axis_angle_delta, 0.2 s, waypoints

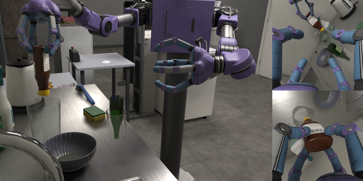R 813 -497 334, 39 7 -92, 78 -56 29, 56, tips 0 -36 179, 36 0 178, -1 39 178, -38 0 179. L 783 -89 291, 3 -100 -8, -99 -2 -10, 96, tips 0 58 179, 58 0 179, 0 -58 179, -58 0 179. Camera 1672 -57 522, -93 -12 -34, -13 99 2

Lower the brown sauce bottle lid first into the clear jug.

right position: 0.1 -0.3 0.2; rotation: 0.00 0.00 -1.00 1.5; gripper: 4.1; thumb: 0.0 1.4 -0.6; index: -1.6 0.4 -0.7; middle: 0.3 -1.9 -0.8; ring: 2.1 -0.4 -1.0
left position: 0.0 0.1 -0.1; gripper: 9.7; thumb: 0.0 0.0 0.0; index: 0.0 0.0 0.0; middle: 0.0 -0.1 0.0; ring: 0.0 0.0 0.0
